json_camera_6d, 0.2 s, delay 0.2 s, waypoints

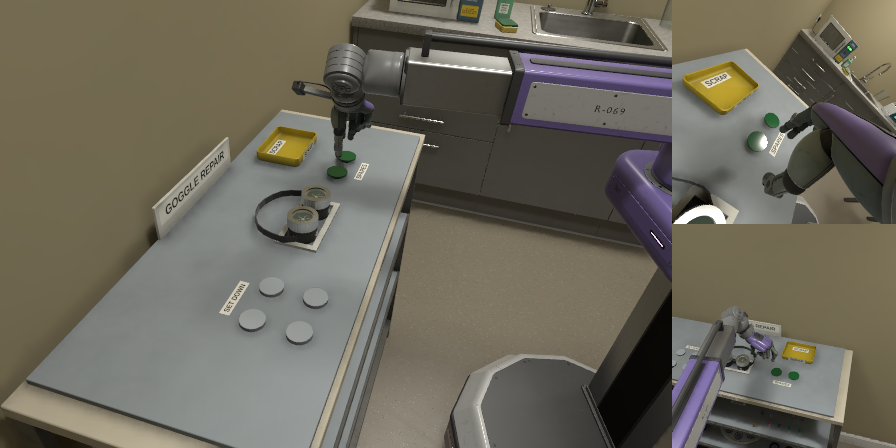R 15 -174 1065, -5 79 61, 22 -58 78, 64, tips 15 8 122, 24 87 123, 6 87 123, -9 32 78, -19 33 71. Base. Camera 1467, 5 -80 -60
{"arm": {"position": [0.015, -0.174, 1.065], "rotation": [-0.973, -0.178, 0.145, 0.223, -0.585, 0.780], "gripper": 0.064, "thumb": [0.015, 0.008, 0.122], "index": [0.024, 0.087, 0.123], "middle": [0.006, 0.087, 0.123], "ring": [-0.009, 0.032, 0.078], "little": [-0.019, 0.033, 0.071]}, "base": [0.000, 0.000, 0.000]}

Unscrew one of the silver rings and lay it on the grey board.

{"arm": {"position": [-0.026, -0.112, 1.011], "rotation": [-0.797, -0.394, 0.458, 0.602, -0.458, 0.654], "gripper": 0.065, "thumb": [0.015, 0.008, 0.122], "index": [0.024, 0.087, 0.123], "middle": [0.006, 0.087, 0.123], "ring": [-0.009, 0.031, 0.078], "little": [-0.018, 0.032, 0.072]}, "base": [0.000, 0.000, 0.000]}
